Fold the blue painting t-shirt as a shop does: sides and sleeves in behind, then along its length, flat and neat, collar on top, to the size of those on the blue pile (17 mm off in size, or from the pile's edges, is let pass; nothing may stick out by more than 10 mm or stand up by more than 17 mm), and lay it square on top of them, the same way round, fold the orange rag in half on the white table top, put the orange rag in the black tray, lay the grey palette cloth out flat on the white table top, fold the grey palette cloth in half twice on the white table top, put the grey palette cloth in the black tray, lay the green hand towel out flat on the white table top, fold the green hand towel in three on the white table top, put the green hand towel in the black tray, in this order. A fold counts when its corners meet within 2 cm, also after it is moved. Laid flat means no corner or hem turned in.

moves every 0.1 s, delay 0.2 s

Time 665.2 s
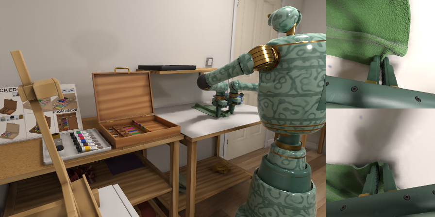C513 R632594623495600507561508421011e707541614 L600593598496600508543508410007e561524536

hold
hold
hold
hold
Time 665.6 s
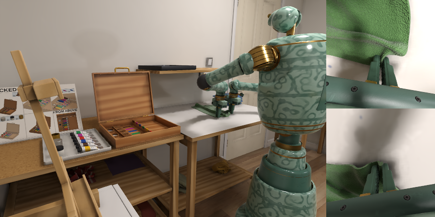C513 R632594623495600506561508422009e707541614 L600593598496600508543509410007e561524536

R503494500502501501504 L497495499501499501497
R505486500504502503500 L494487499504498502500
R505482501505503504504 L492482501505497502500
R505481500504503503500 L493481501505497502500
R505480500504502503504 L493481501505498503500
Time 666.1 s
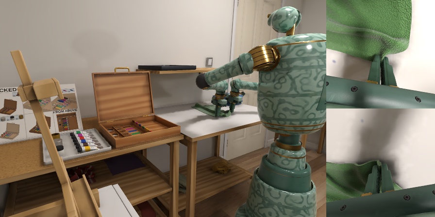C513 R633590623492599510560513421005e709541615 L598590598494599511545513412005e560522535

R505480501505502503500e509498503 L493481501505498503504
R504480503506502504500 L493480501506498504500
R502480504507502505500 L494480501508498504500
R501479504508502505500 L494480500508498504500
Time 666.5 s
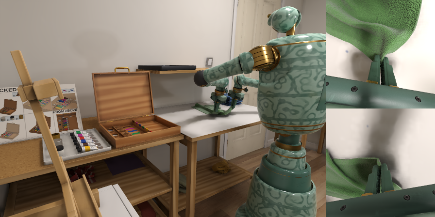C513 R635582624488598517556521420005e713539616 L595582598490598518547521414005e556518533

R501479504508502505500 L494480500508498505500
R502480505508502505500 L494480500508498505500
R502480505508502505500 L494479501508498505500
R501479504508502505500 L494479501508499505500
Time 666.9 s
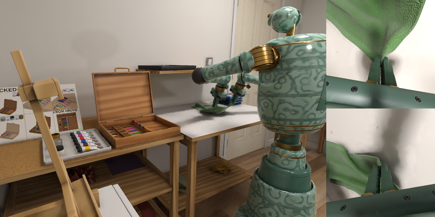C513 R636573626481594529552534422005e716537618 L592573598483594529548534419005e553515530

R501480504508502505500 L495481500508499505500
R501488503505501503500 L497488500505499503500
hold
L500500500
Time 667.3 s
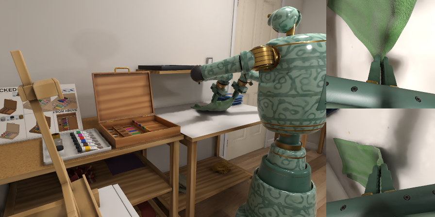C513 R636565628476589539547546425005e718535620 L590565599476589539547546425005e551511528

hold
hold
L500499499
hold
hold
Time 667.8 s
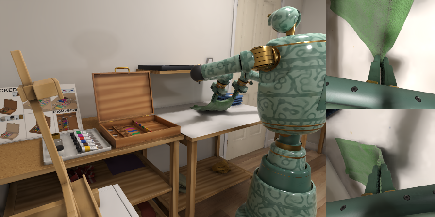C513 R636565628476588540547547425005e719535620 L590564599476589539547546425005e551511528

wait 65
B498500500
B487500500
B472499499
R502497496501500501500 B460499499
B456499499
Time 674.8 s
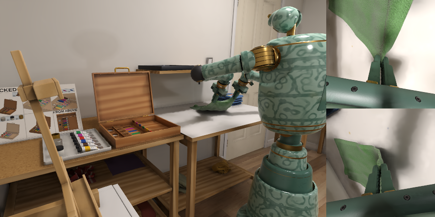C513 R638565626476589539547546425005e720535618 L591565597476589539547546424005e552511526

B462499499
B478499500
L499502503500500500500
hold
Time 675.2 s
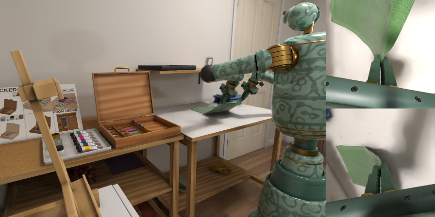C513 R648564610475588540546548425005e730535604 L602564581475588540546547425005e561511512

hold
hold
L501498498
hold
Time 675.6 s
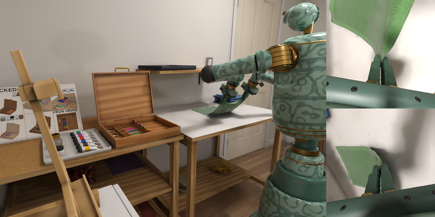C513 R648565611475588540546547425005e731535602 L601565582476588540547547425005e562511511

hold
hold
hold
hold
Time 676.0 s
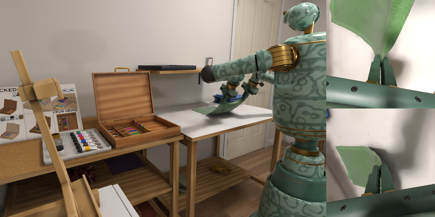C513 R648565611475588540546547425005e731535602 L602565582475588540546547425005e562511511

hold
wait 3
R497491505503500502500 L496491505503500502500
R494482511505500503500 L492482510505500503500
R492478513506500504500 L491479511506500504500
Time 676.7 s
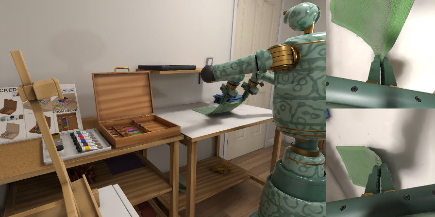C513 R648564611475588540546547425005e731535602 L601564582475588540546547425005e562511511

R492479513506500504500 L490479511507500504500
R493479513507500504500 L490479512507500504500
R493479512507500504500 L490479512506500504500
R492478513506500504500 L490478512506500504500
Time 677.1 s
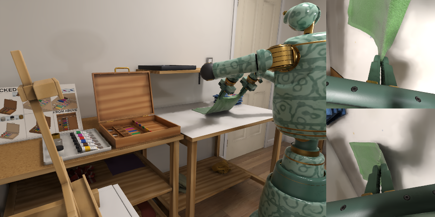C513 R645556616470583547543556429005e729532604 L597556587471583548543556430005e561508511

R492478513506500504500 L491478511506500504500
R493478514506500503500 L491478512506499504500
R493478514506500503500 L490478514506499503500
R492478515506500503500 L490478515506500503500
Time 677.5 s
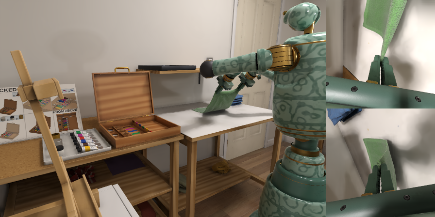C513 R641547622466577554540564435005e727529605 L593547592466577555540564435005e561505511

R491477515505500503500 L490478514505500504500
R492477515505500503500 L490477514505500504500
R492477515506500504500 L490477514506500503500
R492477515506500504500 L491477514506500503500
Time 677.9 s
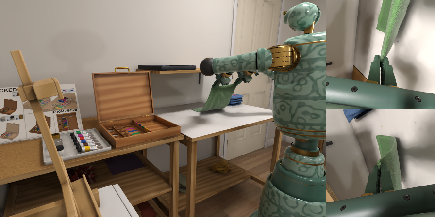C513 R637537628463571560538570440005e725526607 L589537598462571560537571440005e561502512

R493479514505500503500 L491479513505500503500
R497487509 L494487508503500502500
R500495503 L498495502
hold
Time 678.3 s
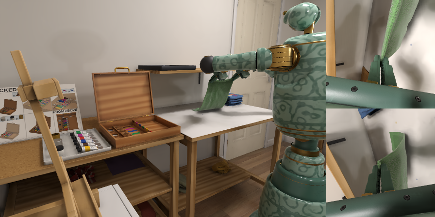C513 R634529634459565564534576445005e722522609 L585528604460565565534576445005e561499513

R501499500501501500500
hold
hold
hold
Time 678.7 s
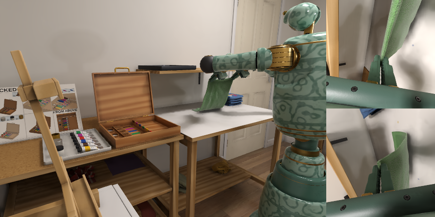C513 R634528635459564565534577445005e722521609 L585528604460564565534577446005e561499513

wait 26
R506500493 L504500491499500500500
R511499485499500499500 L509499484
R513498482498500498500 L510498481498499499500
R513499483497500498500 L510499481497499498500
R511507484497501498500 L509507483496500498500
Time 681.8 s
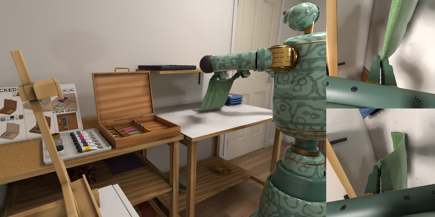C513 R636528632459565565534576445005e723522609 L587528601460565565534576445005e560498512

R511516485496501497500 L509515484496500498500
R510520486495501497500 L508519484495499498500
R510520486495500497500 L508520484495499497500
R511520486495500496500 L509521484495500497500
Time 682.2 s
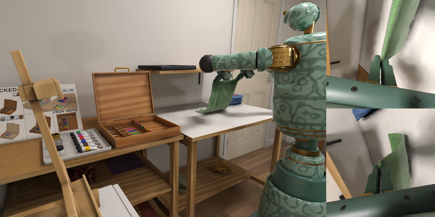C513 R640530625461569561536573442005e725523608 L591530595462569562536573442005e560498511

R511520485495500496500 L509520484495500497500
R510520485496501497500 L508520484495499497500
R510521485496501497500 L508520484494499498500
R511520486495500496500 L509520483494500498500
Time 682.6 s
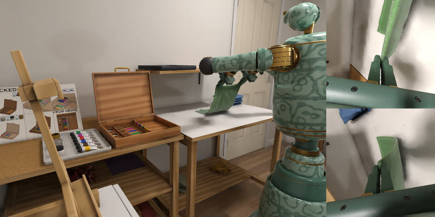C513 R644538619464575556539567437005e727526607 L595538589465574557539567437005e559501510

R511520485495500496500 L509520483495500497500
R510520485495500497500 L508520484495500497500
R510520485495501497500 L508521483494500497500
R511521485495501496500 L509520484494500497500
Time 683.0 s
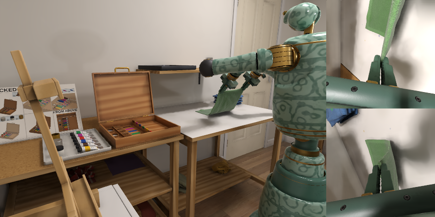C513 R648547613467579551542561433005e730529606 L598547583468579552542561433005e559504509

R511520485495500496500 L509520484495499497500
R510520487494500496500 L508520485494499497500
R509520488493500495500 L507519486493500496500
R508520489493500495500e503508495 L506520487492500495500
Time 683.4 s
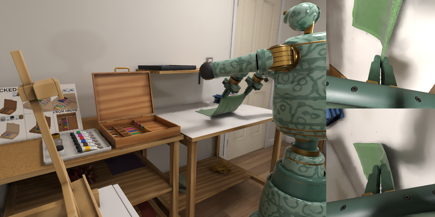C513 R651555607471584546544554429005e732532604 L602555577471584546544555429005e560507508

R508520490493501495500 L506520488492500496500
R508520490493501495500 L506520488492500496500
R508520489493500495500 L507520487492500496500
R509520488493500495500 L506519487493500496500
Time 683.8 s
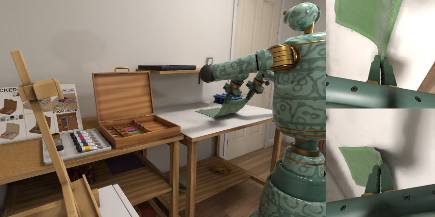C513 R654563602476590538547544424005e734535602 L605563572477589538547545424005e560510508

R509519489493500495500 L506519487493500496500
R508519489493500495500 L507519487492499495500
R508520489492500495500 L507519488492499495500
R507519491491500495500 L505518489491500495500
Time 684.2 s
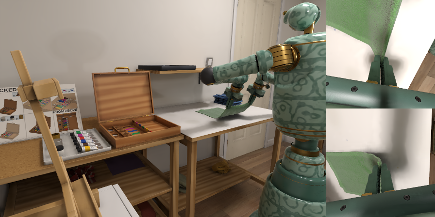C513 R657571598482594528550534420005e735537601 L608571567482594529549534420005e561514507

R507518492490500494500 L504518491490500495500
R506517493490501493500 L504518492489500494500
R506517493490501493500 L504517492489500494500
R506517493490500493500 L504516492490500494500
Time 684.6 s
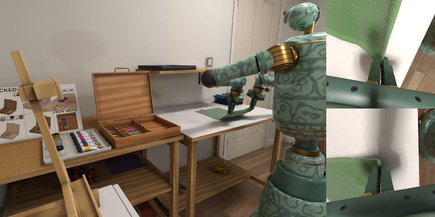C513 R659579594489598516552520417005e735539599 L610579564489598517552520417005e562517507

R506516493490500494500 L504516492490500494500
R504510496494500496500 L502510494493500496500
hold
R502501499
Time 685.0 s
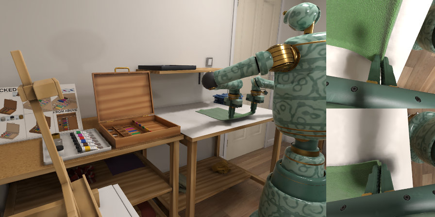C513 R661586592498600502553503415005e734540599 L612586561499600503553503415005e563520508

R502500499
Re500503498 L500501498
R502501500499500499500
R502503499497500497500 L500503497497500499500
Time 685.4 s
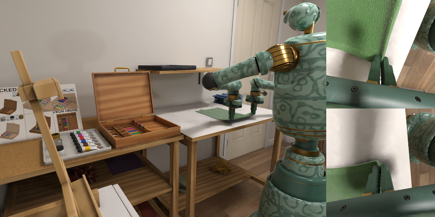C513 R661587591499600500553501415005e733540599 L612586561500600501553501415005e564520508

R503506498495500496500 L500505496494500497500
R504507498494500496500 L500507496493500496500
R504507498493500495500 L501508496493500496500
R504507498493500495500 L501508496492500496500
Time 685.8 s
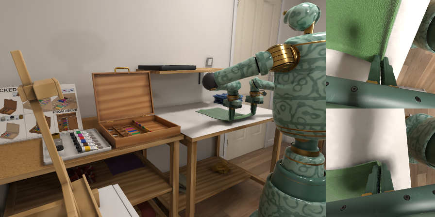C513 R661588591502600496553496415005e732541598 L612588560502600497553496415005e564521508

R504507498494500495500 L500507496493500496500
R503505499496500497500 L500504496495500498500
hold
hold
